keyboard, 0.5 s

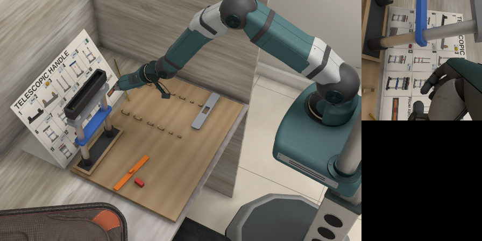R -181 1283 1156, -18 82 54, -97 -4 -25, 7, tips 17 31 107, 18 63 108, 7 44 75. Base. Camera 1456, 0 79 62, 100 -1 0

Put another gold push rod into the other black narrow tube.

> a13 f98 w53 k12 e14 l3
